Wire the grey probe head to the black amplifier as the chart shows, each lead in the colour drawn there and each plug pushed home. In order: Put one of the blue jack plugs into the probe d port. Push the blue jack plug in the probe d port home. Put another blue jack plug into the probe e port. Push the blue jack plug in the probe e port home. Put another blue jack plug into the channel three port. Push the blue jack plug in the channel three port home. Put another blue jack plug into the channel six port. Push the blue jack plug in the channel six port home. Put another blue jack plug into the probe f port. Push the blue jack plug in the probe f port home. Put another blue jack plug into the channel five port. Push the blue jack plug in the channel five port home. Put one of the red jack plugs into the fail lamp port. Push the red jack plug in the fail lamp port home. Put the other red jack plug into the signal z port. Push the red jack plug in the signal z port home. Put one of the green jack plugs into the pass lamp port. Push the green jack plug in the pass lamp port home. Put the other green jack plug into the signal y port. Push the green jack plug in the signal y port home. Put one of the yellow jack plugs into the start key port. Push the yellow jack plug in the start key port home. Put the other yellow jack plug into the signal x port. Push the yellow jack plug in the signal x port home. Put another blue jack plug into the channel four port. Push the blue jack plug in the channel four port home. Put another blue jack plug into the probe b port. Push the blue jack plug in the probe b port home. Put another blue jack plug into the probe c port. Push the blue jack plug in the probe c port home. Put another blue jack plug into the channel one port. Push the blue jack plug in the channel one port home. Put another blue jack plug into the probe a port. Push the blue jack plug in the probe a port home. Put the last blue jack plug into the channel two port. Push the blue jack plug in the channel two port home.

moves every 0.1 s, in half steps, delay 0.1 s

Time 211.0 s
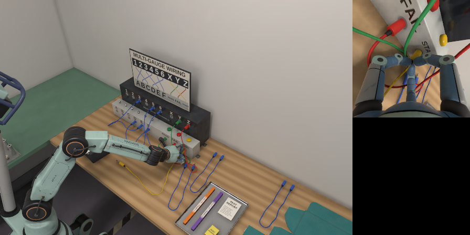C540 R500784514550562561587461469003t500492632i508505628m492506632e392706461

R500500502t500492501i506503505m495501500
Rt500492501i507504505m495502500
Rt500494501i507504505m495502500
Rt500498500i507504504
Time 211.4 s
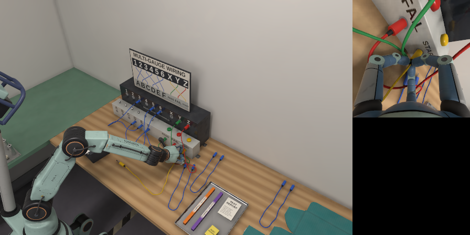C540 R499784514550562561587461469012t500485633i510506630m488507632e392705461

Ri507503505m499500501
R500500500t500496500i511506504m496502500
R497496495i511506505m497502500
R492488489i510505504
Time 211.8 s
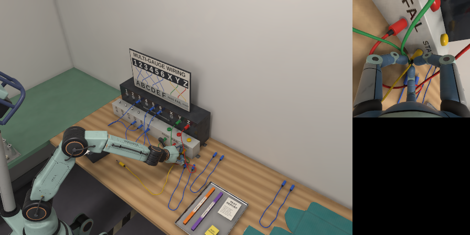C540 R499784514550562561587461469021t500482632i517510633m484509633e391705461

R479474480i500500499
R470460476i497498498
R456446483500496500500i496498498
R445434491498490502500
